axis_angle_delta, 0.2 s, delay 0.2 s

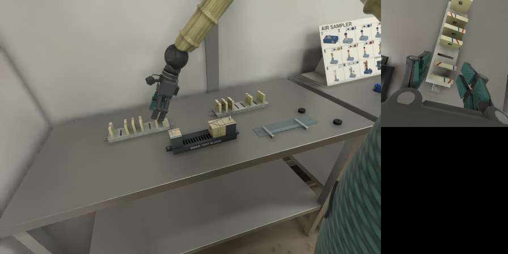R 802 -146 75, 27 39 -88, 82 -57 0, 66. Base. Camera 232 259 457, 57 -59 -57, -76 -64 -10

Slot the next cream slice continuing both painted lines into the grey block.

position: -0.1 -0.1 -0.1; rotation: -0.78 0.62 0.09 0.1; gripper: 2.6
base: 0.0 0.0 0.0
